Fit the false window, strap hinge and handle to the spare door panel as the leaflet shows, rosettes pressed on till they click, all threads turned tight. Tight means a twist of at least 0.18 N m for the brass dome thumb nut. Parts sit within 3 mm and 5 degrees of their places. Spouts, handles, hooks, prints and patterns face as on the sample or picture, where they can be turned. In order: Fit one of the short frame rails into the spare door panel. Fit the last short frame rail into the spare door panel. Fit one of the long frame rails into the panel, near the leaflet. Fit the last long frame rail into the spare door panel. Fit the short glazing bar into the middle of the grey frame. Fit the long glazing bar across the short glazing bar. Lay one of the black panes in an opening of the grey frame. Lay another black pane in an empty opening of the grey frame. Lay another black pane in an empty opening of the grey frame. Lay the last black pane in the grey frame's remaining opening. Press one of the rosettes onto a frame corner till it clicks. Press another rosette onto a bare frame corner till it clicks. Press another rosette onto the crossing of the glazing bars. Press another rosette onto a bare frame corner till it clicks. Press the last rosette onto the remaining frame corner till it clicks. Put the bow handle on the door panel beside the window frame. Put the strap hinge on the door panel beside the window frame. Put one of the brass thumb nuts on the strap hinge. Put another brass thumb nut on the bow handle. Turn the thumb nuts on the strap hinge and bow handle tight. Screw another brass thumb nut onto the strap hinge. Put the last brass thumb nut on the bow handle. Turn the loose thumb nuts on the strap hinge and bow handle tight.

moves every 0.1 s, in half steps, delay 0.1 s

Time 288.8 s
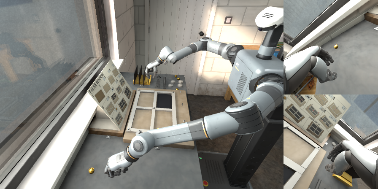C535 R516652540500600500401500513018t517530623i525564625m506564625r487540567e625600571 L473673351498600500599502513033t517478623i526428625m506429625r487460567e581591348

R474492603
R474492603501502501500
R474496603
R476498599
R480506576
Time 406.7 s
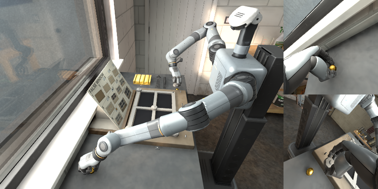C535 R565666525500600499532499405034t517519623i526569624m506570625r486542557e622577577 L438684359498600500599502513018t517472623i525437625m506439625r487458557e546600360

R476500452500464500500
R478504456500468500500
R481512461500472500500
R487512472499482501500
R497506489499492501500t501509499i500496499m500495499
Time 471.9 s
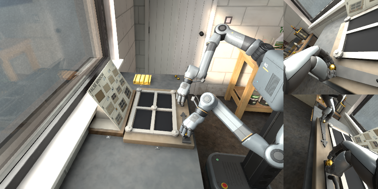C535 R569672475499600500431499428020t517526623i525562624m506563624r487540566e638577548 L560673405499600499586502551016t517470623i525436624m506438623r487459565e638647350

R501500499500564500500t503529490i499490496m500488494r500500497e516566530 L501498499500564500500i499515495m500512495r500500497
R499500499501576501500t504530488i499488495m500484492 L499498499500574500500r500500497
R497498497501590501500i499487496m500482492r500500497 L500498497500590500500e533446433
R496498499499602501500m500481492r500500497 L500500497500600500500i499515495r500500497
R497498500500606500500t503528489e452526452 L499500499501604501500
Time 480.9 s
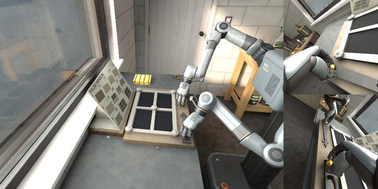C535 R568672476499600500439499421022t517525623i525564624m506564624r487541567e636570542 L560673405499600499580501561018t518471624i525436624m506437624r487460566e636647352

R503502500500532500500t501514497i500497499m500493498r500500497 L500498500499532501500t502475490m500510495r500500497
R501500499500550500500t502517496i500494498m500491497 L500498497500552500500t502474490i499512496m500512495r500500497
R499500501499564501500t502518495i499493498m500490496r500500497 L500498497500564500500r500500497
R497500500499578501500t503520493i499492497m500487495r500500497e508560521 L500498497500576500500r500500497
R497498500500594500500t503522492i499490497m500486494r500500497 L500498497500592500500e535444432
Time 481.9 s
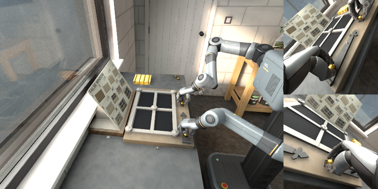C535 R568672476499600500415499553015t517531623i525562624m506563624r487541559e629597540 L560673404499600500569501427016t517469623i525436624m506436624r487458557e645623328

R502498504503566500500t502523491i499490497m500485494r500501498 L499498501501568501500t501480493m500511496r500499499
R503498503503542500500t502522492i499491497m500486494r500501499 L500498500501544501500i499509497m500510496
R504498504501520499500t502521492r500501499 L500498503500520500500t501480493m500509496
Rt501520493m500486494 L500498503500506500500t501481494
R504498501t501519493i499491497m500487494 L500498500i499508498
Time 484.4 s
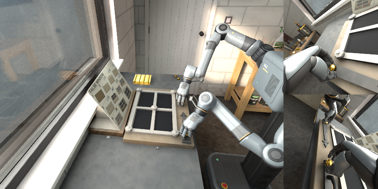C535 R568672476498600499445498416028t517525623i526569624m506569625r487540567e637573544 L560673404499600499574502567027t517475624i526431624m506431625r487460566e635648354

hold
hold
R501500499 L500500497
hold
hold
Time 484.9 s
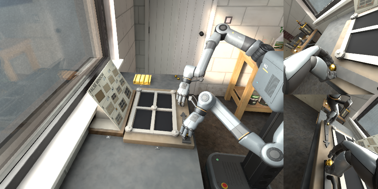C535 R568672476498600499447498415028t517525623i526569624m506569625r487540567e636573544 L560673404499600499574502568027t517475624i526431624m506431625r487460566e635648354

L500500500
hold
hold
R500500500500502500500m500498499 L499498499500502500500t500498500m500501500
R500500500500504500500t500504500i500496500m500494499 L500498500500504500500t500494500i500504500m500505500
R500500500500506500500m500495500 L500500500500506500500
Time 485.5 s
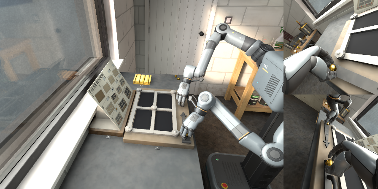C535 R568672476498600499445498416026t517526623i525568624m506567624r487540567e636572543 L560672404499600499575502566025t517474624i525432624m506433625r487460566e635648353

R500500500500510500500i500496500m500496500e498490493 L501500499500510500500t500495500m500505500
R499500501500516500500t500498500i500496500m500497500e503498503 L501500499500516500500t500501500i500504501m500503500
R501500499500520500500t500504499i500499500m500498499 L500500500500520500500t500498499i500499500m500501500
R503500497500532497500t501514497i500495499m500494498r500500497 L499500499500532500500t501486496i500505498m500505498r500500499e512482465
R503502500499550499500t502517496i500494498 L500500500500550500500t502475491i499510496m500509495r500500497
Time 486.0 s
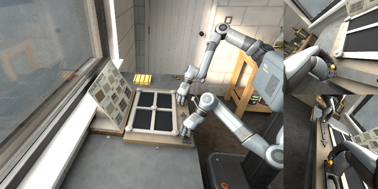C535 R568672476499600500431500428019t516528623i525563624m506563624r487540566e638576547 L560673404499600499586501551019t517472624i525435624m506438624r487460566e637646348

R500500500500562500500t503518495i500494498m500493497r500500497 L501500499499562501500t503471489i499512496m500511495
R499500499501574501500t503521493i499491497m500490496r500500497e505556518 L500498497500574500500t503470488i499512496m500512494r500500497
R499500499501590501500t503522492i499488496m500488495r500500497 L500498497500590500500t503470488i499513496m500513494r500500497
R499500499500602500500t503525490i499487495m500486494r500500497e469534475 L500498497501600501500t503471488e533434436
R499500499500604500500t504528489i499485495m500485493r500500497 L499500499501604501500t502473489i499512496r500500497
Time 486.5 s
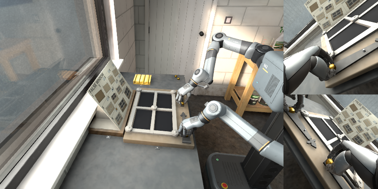C535 R568672476499600501400499496016t517531623i525564624m506563624r487540561e637591550 L560673404499600499598501478015t517469623i525436624m506438624r487460561e646634332

R497500500500604500500t504527489i499486495e447522445 L499500499500604500500t502475491m500512495
R497500500500598500500r500501497 L500500497500598500500t502477491i499511496m500511495r500499497
R500498500501590499500t503525490i499487496m500486494 L499500499501590499500t502478492i499510497
R500498500501568499500t503524491i499488496m500487494e466514448 L499498499501568499500t502479493m500510496r500499498e479482505
R500500500501544499500t502523492i499488496m500488495r500501499e475496462 L500498500501546501500r500499498
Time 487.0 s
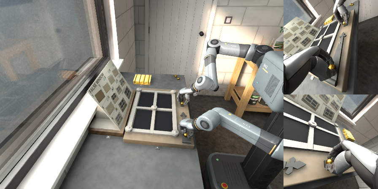C535 R568672476499600501431499573016t517531623i525563624m506563624r487541557e625597535 L560673404499600501548501412016t517469623i525435624m506437624r487459558e642620328

R501498501501522499500t502521492i499489496 L500498500500524500500t502480493r500499499
R501498501501508499500t502518494i499491497m500490496r500501499 Li499510497r500499499
Rt501513496i499493498m500492497
Rt501512496m500493497 L501498501
Rt500510498i500495499m500494498 Lt501485495i499508498m500508497
R503500500500498500500t500504499i500498499m500498499 L501498501500498500500t500495499i500503500m500503499
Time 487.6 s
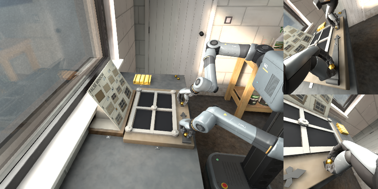C535 R568672476500600502439499579017t517530623i525564624m506563624r486543556e624596532 L560673404499600501539502408016t517469623i525435624m506437624r486457556e640620329

R503500500500494500500t500501500i500501500m500501500 L501498501500494500500t500501500i500499500m500499500
R503500500500480500500t500499500i500501500m500501500 L501498501500480500500t500501500
R501498501500462500500t500498500i500501500m500502500 L500500500500462500500t500501500i500498500m500498500e519506490
R500498500499436501500t500498500i500502500m500502500e528478544 L500500500500438500500t500501500i500497500m500498500e529532494
R500500500499414501500t500497500i500503500m500503500 L501500501500416500500t501503500i500497500m500497500
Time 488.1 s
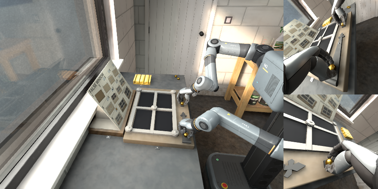C535 R568672476499600502418498557022t518528623i525566624m506566624r486543556e627594538 L560673404499600501564501423021t517472624i525433625m506435625r486457556e644623328

R503500500499404499500i500501500 L503500503500404500500e522558514
R501500501499396499500e553474558 L500500503499396501500i500500499m500498500
R501500501497394500500i500500499m500501500r500499504 L499500501499394501500i500502500m500498500r500500501
R501500501497396500500t499499500i500501500m500501500r500499505 L499502501499396501500t499501500i500501500r500501505
R499500501497412500500m500501500r500499505e520462510 L499500501499410501500r500503506e462546560
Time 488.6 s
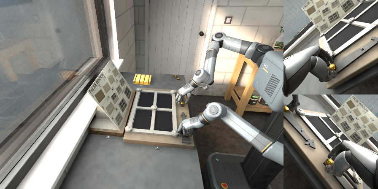C535 R569672476499600501406500466026t518525623i525568624m506568624r487542559e640587552 L560673404499600500600501508026t518474623i525432624m506432624r487458558e644640337

R499498499497430500500r500499506 L500500500500430500500i500499500r500502507e462524549
R499498499499440501500r500499505 L500500500499440499500t500501500r500501505
R503502494499448499500r500499504e473416441 L500500500499448499500r500500504
R505504491497462497500e464402411 L501500501499464499500
R497498503499480501500r500500501e471408401 L501502499499478499500
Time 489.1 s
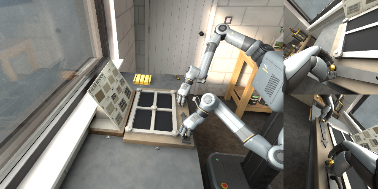C535 R569673475500600498438499422027t517525623i526569624m506569625r487540566e635568539 L560673404499600499581502558027t517475624i526431624m506431624r487460566e636646350

R486490509500488506500e485442433 L501500499500484500500r500500501
R489490506502488504500e493488481 L500500500500486500500
R506502505501488499500e497510506 L500500503499488499500
R507508507t500502500e499510507
R504504501500498497500e499504501
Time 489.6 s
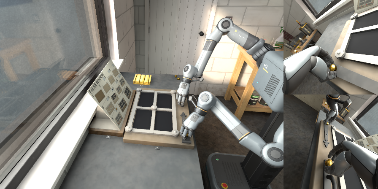C535 R568672476498600499446498416028t517524623i526569624m506569625r487540566e633562532 L560673405499600498574502568028t517475623i526431624m506431624r487460567e634648353

hold
hold
R500500500
hold
hold
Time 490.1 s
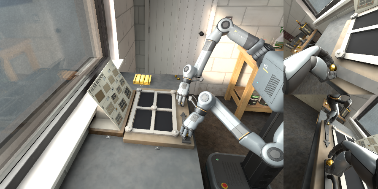C535 R568672476499600499446499416027t517525624i526569624m506569625r487540566e633562532 L560673404499600498574502567028t517475623i526431624m506431624r487460567e634647353

R500500500 L499500501
R500500500
hold
hold
R500500500500502500500t500504500i500496500m500496500 Lt500496500i500503500m500504500
R500500497500504500500t500505500m500495500 L500500500500504500500t500495500m500505500
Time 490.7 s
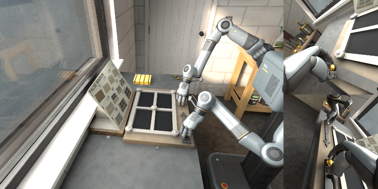C535 R568672476499600499446499416027t517525624i525569624m506569625r487540566e633562532 L560673405499600498574502567027t517475623i526431624m506431624r487460567e634647353

R500500497500506500500i500496500m500495500 L500500500500508500500i500504500m500505500
R500498497500510500500t500499500i500496500m500496500 L501500499500510500500t500501500i500504500m500504500
R500500497500518500500t501511497i500496499m500495498r500500499 L501500499500518500500i500504500
R500502497500532500500t503524492i499491497m500490495r500500497 L500500500500532500500t500494499i500501500m500502499
R503502497500560500500t504533486i499487495m500487493e528580579 L501500501500560500500t501481495i500507498m500507497r500500498e528472442
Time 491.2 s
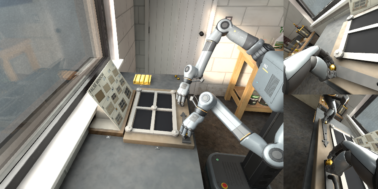C535 R568672476499600499436499423018t516528623i525562624m506563624r487540566e635568540 L560673404499600498582502557021t517474624i525436625m506438625r487460567e636646349

R500500500501586501500r500500497 L501500501501586501500t503470489i499512495m500512494r500500497
R499498501501600501500t505531488i499488496m500485494r500500497e503570530 L501500499501598501500i499513495m500513494
R497498500500606500500t505530488i499487495 L500500497500604500500t503472489i499514495m500514493r500500497
R496498499500606500500t505529488m500484493r500500497e461520465 L499498499500606500500r500500497
R497498500501604501500t504527490i499488496m500486494r500500497 L500498500501604499500t503474490i499513496
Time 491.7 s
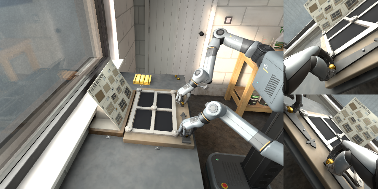C535 R568672476499600500400499498015t516531623i525562624m506564624r487540561e634583545 L560673404498600499597501475015t517469623i525436624m506438624r487460563e646631330

R497498500503600500500t504524491i499489496m500487494e448512435 L499500499501600499500t503476491m500513494r500500497
R497498503503594500500t504523492i499490497m500488495r500501498 L499500499500592500500t502477491i499512496m500512494
R500498503503576500500t503521492i499491497m500489495r500501498 L500498500501576501500t502478492i499511496m500511495r500500497
R500498500503554500500t503521493m500489496 L500498500503554500500t501480493i499511497r500499498
R501498501500530500500t502520493i499492497m500490496r500501499 L500498500501530499500i499510497m500510496r500499498
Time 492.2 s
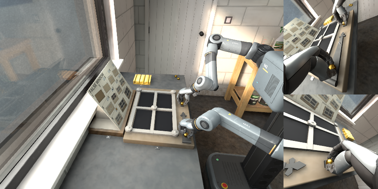C535 R568672476500600501432499573016t517531623i525562624m506564624r487541557e623588530 L560673404498600501547502412015t518469623i525436624m506438624r487460559e641620328

R501498501500512500500i499491497 L500498503499512499500
Rr500501499 L500498503t501481494r500499499
Rt503521493m500489495 Lt501482494
Li499510497m500509496r500499499
Rt503522492i499490497m500488495 Li499509497r500499499
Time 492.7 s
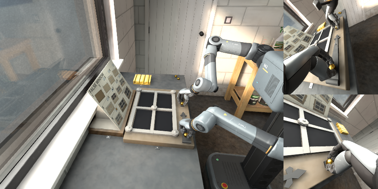C535 R568672476500600502439498580016t517530623i525562624m506564624r486543556e623589529 L560673404499600501539502408016t518470623i525436624m506438624r487458557e640620329

R501498501500498500500t502516495i499493498m500492497 Lt500487496i500506498m500506497
Rt500505499i500498499m500498499 L501498501500498500500t500496499i500502499m500502499r500500501
R500498500500492500500t500499500i500501500m500501500 L501498501500494500500t500501500i500499500m500499500r500501501
R500498500500478500500t500499500i500501500m500501500e508486512 L501498501500480500500t500501500i500499500m500499500
R501498501500460500500t500498500i500502500m500502500 L501500501500460500500t500501500i500498500m500498500
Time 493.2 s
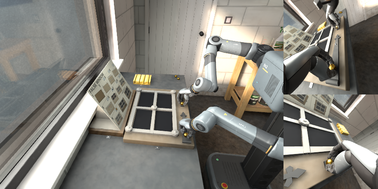C535 R568672476500600502435498576019t517529623i525564624m506565624r486543556e623588530 L560673404499600501542501409019t517472623i525435624m506437624r487458557e641620328

R501498501499434501500t500498500i500502500m500503500 L501500501500434500500t500502500i500497500m500497500e532532494
R501500501497414500500t500498500i500503500m500503500 L501500501500414500500t501503500i500496500m500497500
R503500503499402499500t499498499i500501500e550480567 L501500501500402500500i500498500
R503502503500396500500 L500500503499396501500t500502500i500500501m500497500r500500501
R501502501499394501500t500499500i500501500r500499504e546484547 L499500501499394501500i500501500
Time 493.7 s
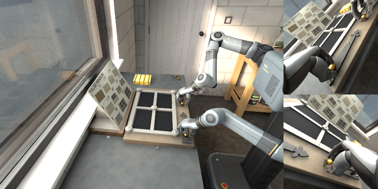C535 R568672476499600502401499513025t517526623i525566624m506568624r486543556e634583545 L560673404499600500592501461026t518475623i526431624m506434624r487458557e646632331

R500502500497394500500i500502501m500501500r500497506 L497500500500394500500r500501503
R501500499499398499500r500498508 L497500500500398500500r500501505
R504502498497404497500i500502500 L500502500497402500500i500499500m500499500r500501506e450542576
R499498499497422500500i500501500r500500504 L503502500497420500500r500501505
R493492502497448503500r500500503 L501500499497446500500t499500500r500500504
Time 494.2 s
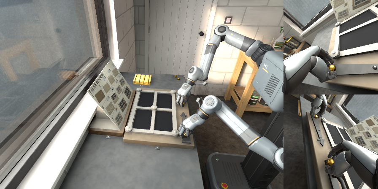C535 R569673476499600500432499427028t517525623i525568625m506569624r487540564e635567538 L560673405498600499585502553027t518476623i525432624m506431624r487460563e636646349

R496494502499472501500 L501500499499472499500
R499496501500490500500t499500500 L501500501499490499500
R500500503
hold
hold
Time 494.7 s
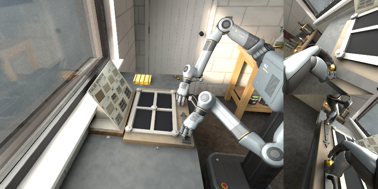C535 R568672476498600499447498415028t517524623i526569625m506569625r487540567e632561530 L560673405499600498574502568028t517476623i525431624m506431624r487459566e634647353

hold
R503500497 L500500497
R503500497 L500500497
hold
hold
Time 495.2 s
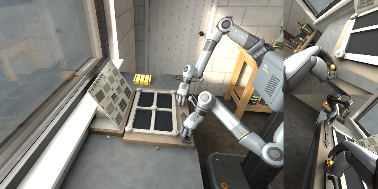C535 R568672475499600499446498416029t517524623i526569625m506569625r487540567e632561530 L560673404499600498574502568028t517476623i525431624m506431624r487459566e634647353

R500498500500502500500t500503500i500496500m500496500 L500500500500502500500t500496500i500503500m500503500
R500498500500504500500t500504500i499495500m500495500 L500500500500504500500t500495500i500504500m500504500
R500500500500506500500t500501500i499494500m500495500 L500500500500506500500m500504500
R501500499500510500500i500498500m500498500 L500500500500510500500t500501500i500504500m500504500
R500500497500518500500t501508499i500497499m500498499r500500499 L501500499500518500500t500499500i500499500m500499500
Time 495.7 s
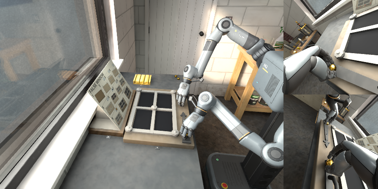C535 R568672475499600499443498418022t517525624i525564625m506564625r487540567e633563533 L560673404499600498576502565021t516473624i525435624m506435624r487459566e634647352

R501502496500530500500t502520495i499492497m500493497r500500497 L501500499500532500500t501490498i500503499m500503499r500500499
R501502499501554499500t503529489i499487495m500488494e532594587 L500500500500556500500t502480494i499507497m500506497r500500497e525472448
R499498501500576500500t504531487i499488495m500488494r500500497 L500500500500576500500t503473491i499512497m500511496
R496498502500590503500t503528489m500486494r500500497e509572532 L500500497500590500500t503473490i499514496m500510496r500500497
R496498502501602501500t503528489i499487495m500483493r500500497 L500498497503600500500t503471488i499516495m500511495r500500497
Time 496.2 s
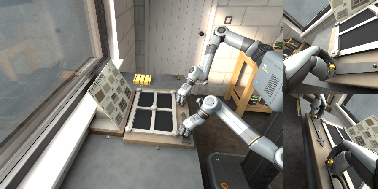C535 R569673475499600500411499454014t517532622i525560623m506564624r487540563e639583550 L560673405499600498598502520016t517469623i525435624m506438623r487459564e642639337

R496498502501606501500t503527489i499486495r500500497e464526471 L500500497501604499500t503471487m500512495
R497498503501604501500t503526490i499487496r500500497 L500500497500604500500t503471488i499518494m500513495r500500497
R499498504501600499500t502524491i499488496m500484493e450516442 L499500499501602501500t503472489i499517494m500512495
R500498506501596499500t502522492i499490496m500486494r500501498 L499500499500596500500t503474490i499516495r500499497
R503498505503584500500t501518494i499491497m500489496r500501498e461514441 L499500499500582500500t502477491i499514495m500510496
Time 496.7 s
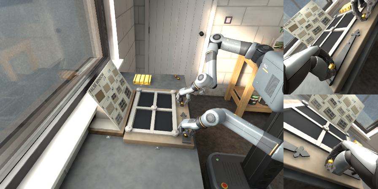C535 R568672475499600500412499548014t517531623i525560624m506564624r487540559e627590537 L560673404499600501572501430015t517469623i525436624m506438623r487459560e644621327

R504498504503562500500t501516495i499492498 L500498500500560500500t502479492i499513496m500509496r500499498
R506498503501536499500t500515495r500501499 L500498500500538500500t501480493i499512496m500507497r500499498
R507498504501516499500t500514495i499492497 L501498501500518500500
Rt500513496r500501499 Lr500499499
R507498501i499493497m500490496r500501499 L501498499
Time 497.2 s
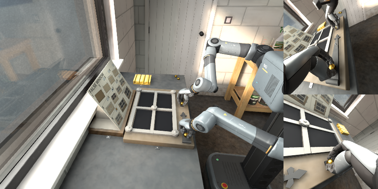C535 R567672476499600501439498579015t518531623i525561624m506564624r487542557e623593530 L560673404499600501538502408016t517469623i525436624m506438623r486458557e640620329

Rt500516495i499491497m500489495 L501498499500500500500
Rt500518494m500488495
Rt500519494i499490497 Lt501478492i499513496m500508497
Rt500511497i500494498m500492497 Lt500486496i499508498m500505498
R507498501500496497500t500502500i500499500m500499500 L501498501500498500500t500498500i500501500m500501500
R507498501500488497500t500499500i500501500m500501500 L501498501500490500500t500501500i500499500m500499500
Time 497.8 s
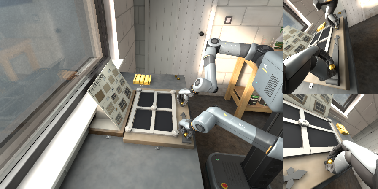C535 R567672475499600502439498579016t518530623i525562624m506565625r486543556e623593530 L560673404499600502539502408017t517470623i525435625m506438623r486457556e640620329

R507498501500474500500t500498500i500501500m500501500 L503498500500474500500t500501500i500499500m500498500
R506500503500454500500t500498499i500501499m500501499 L503500500500456500500t500501500i500498500m500498500
R504500501500430500500t499497499i500501499m500502499e530478548 L503500500500432500500t500502500i500498500m500498500e525518493
R503500500500412500500t499497500i500502500m500503500 L501500501500414500500t500503500i500497500m500497500
R503500500499402499500i500502500 L500500503500404500500
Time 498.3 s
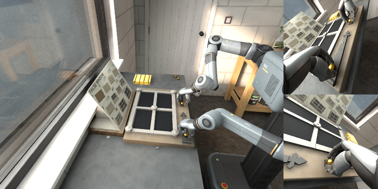C535 R568672475499600502408498540023t518527623i525565624m506568624r486543556e629589540 L560673404499600501579501439023t517473624i525432625m506434624r486457556e645623327

R503502503499396499500i500503500m500501500r500499502e553478558 L500500503499398501500i500500499
R501502501497392500500r500499505 L499500501499394501500i500501500
R501500501497394500500i500502500r500500506 L499500501500396500500t500501500m500499500r500502504
R501498501499406501500t500499500r500499505e516456503 L499500501500408500500m500498500r500501505
R503498500499422501500r500499505 L500500500499426501500i500499500m500498501r500500506
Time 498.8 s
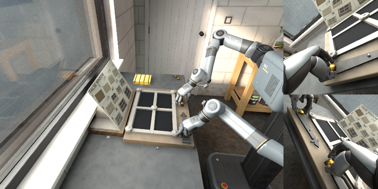C535 R568672476499600500414499449027t517525623i525568624m506569624r487542562e639581550 L560673404499600500596501528026t517475623i525432625m506432624r487459559e640640340

R504500496497430500500r500499504 L500500500497432500500r500501506
R500500497497444500500r500499503 L500500500499444499500
R495496503500460503500 L501502501499458499500r500501504
R495494506501480501500 L501502499499478499500
R499496504t498501500 L501500501499492499500r500500501
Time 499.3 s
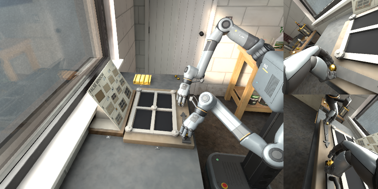C535 R568672475498600499446498416029t518524623i525568624m506569624r487540566e632559528 L560673404498600499574502567028t517475623i526431625m506431625r487459566e634647352

Rt498501500
hold
hold
L500500497
Rt501504500i500497500m500496500 Lt500495500i500505500m500505500
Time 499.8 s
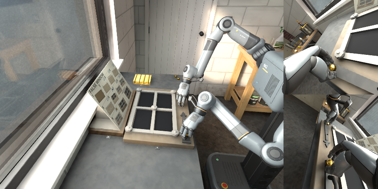C535 R568672475499600499446498416028t516524623i525568624m506569624r487540566e632559527 L560673404499600498574502568028t517475623i526431625m506431625r487460566e634647353

R500500500500502500500 L500500500500504500500
R500500500500504500500t500501500m500496500 L500500500500506500500i500505500m500505500
R500500500500508500500t500499500i500497500m500496500 L500500500500508500500t500498500i500501500m500501500
R500502494500512500500 L500500500500512500500t501488497i500505499m500505498r500500499
R503502494500522500500i500497500 L500500500500522500500t503476492i499511496m500510495r500500497
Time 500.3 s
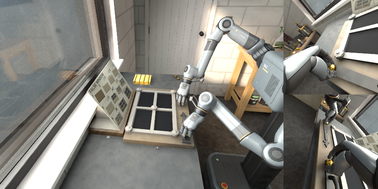C535 R568672475499600499441499419023t516524624i525564624m506563624r487540566e633562533 L560673404499600498578502562020t517472624i525435625m506437624r487460566e634646351

R503500500500536500500t501506499i500501500 L500500500500538500500t504468487i499515494m500513493
R498498509500556500500t502520495i500495498m500493497r500500498 L499498499500556500500t503471488m500511495r500500497
R496498507500568500500t503530490i499489496m500486494r500500497e521580546 L499498499500568500500t503470488i499516494m500512495r500500497e532460437
R497498500501580501500t503530488i499487495m500483492e502556515 L499498499501580501500
R496498499501594501500i499487496m500482492r500500497 L500498497501594501500t504472489i499516495r500500497
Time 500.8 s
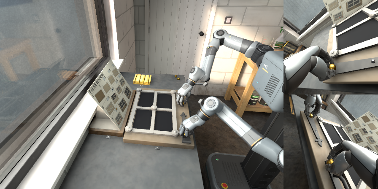C535 R569672475499600501408500462015t517531623i525561623m506564625r487540564e640587551 L560673404499600499599501512015t516470623i525436624m506439623r487459562e642638337

R496498502500604500500t503528488m500481491r500500497e466534472 L500498500500602500500t504473490i499515496m500510496r500500497
R497498503500606500500 L500500500500606500500t503476491i499514496
R499498501503602500500t502526490i499489496m500482492r500500497e446516438 L501500499500604500500t503478492i499513496m500509496r500499497
R500498503503596500500t502523491i499490496m500485493 L500500500501596499500t503480493i499511496m500508497
R502498504503586500500t501520493i499492497m500486494r500501497 L500500500501586499500t502483495m500507498
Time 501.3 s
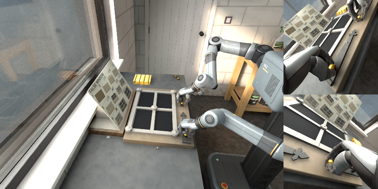C535 R568672475499600501416499555014t517531623i525561623m506564625r487540559e628595539 L560673404499600500567501425016t517470623i525436625m506439624r487459557e643620327

R503498503503562500500t501518494i499493498m500487495 L501498499501562501500t502483495i499510497m500506498r500499499
R504498501501540499500t500517495e483506468 L503498500501540501500e490500505
R506498503501518499500t500516495i500494498r500501499 L503498500501520499500
Rt500515495 Lr500499500
Rt500514495r500501499
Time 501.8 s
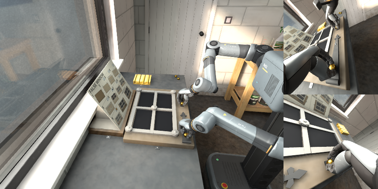C535 R567672475499600502439498579015t517531623i525562624m506564625r487542557e624597532 L560673404499600502538502408016t517470623i525435625m506439624r486457556e640619329

R507498501500500500500t500515495r500501499
Rt500517495i499492498m500486494
Rt501519493i499491497m500485493
hold
Rt501518494
Ri499492497 L506498503
Rt500517494 L507496501
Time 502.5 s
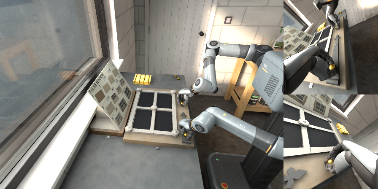C535 R567672475499600502440498580015t517531623i525561624m506564625r486543556e623597532 L560673404499600502539502408016t517470623i525436625m506439624r486457557e640619329

hold
hold
R507498501499496499500t500512496i500495498m500490496 Lt501488497i499508498m500505498
R507498501499492499500t500504499i500498500m500497499 L506496503500494500500t500497499i500502499m500501499
R507498501501478499500t500499500i500501500m500501500 L506496503500480500500t500501500i500499500m500499500
R507498501501462499500t500499500i500501500m500501500 L507498501499462501500t500501500i500498500m500499500
